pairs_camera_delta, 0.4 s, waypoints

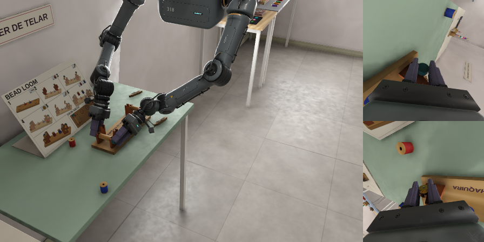R -387 55 1484, -22 97 12, 36 -3 93, 24. L -282 87 1445, -64 73 -25, -20 -47 -86, 29. Base. Camera 952, 1 -82 -57

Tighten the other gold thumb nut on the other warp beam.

R: position x=-3 y=+2 z=-1 rotation rx=+13.5 ry=+4.1 rz=-4.4 grip=-5 | L: position x=+0 y=+0 z=+0 rotation rx=+0.0 ry=+0.0 rz=+0.1 grip=-9 | base forward=+0 left=+0 turn_left=+0.0
